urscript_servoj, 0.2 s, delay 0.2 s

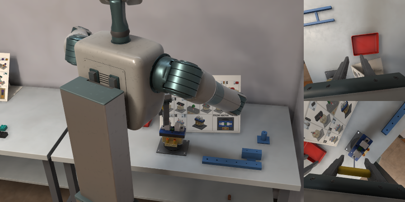R joints 53 8 -82 121 -122 109 143, 366 53 1024, 0 0 -100, -63 -78 0, 79. L joints 71 50 -103 123 64 -75 11, 451 238 978, 0 0 -100, 92 39 0, 42. Torso joints 930. Base. Camera -837 -801 2019, 68 52 -52, 59 -81 -4
servoj([0.9203, 0.1413, -1.4294, 2.1058, -2.1355, 1.9098, 2.4947]) # right
rq_move(98) # right
servoj([1.2445, 0.8648, -1.7999, 2.1475, 1.1154, -1.3017, 0.1966]) # left
rq_move(171) # left
set_torso([0.930])
set_base([0.000, 0.000, 0.0000])

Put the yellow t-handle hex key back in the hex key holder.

servoj([1.1454, 0.1432, -1.4584, 2.1753, -1.9069, 1.8479, 2.5364]) # right
rq_move(117) # right
set_base([0.000, 0.000, -0.0002])
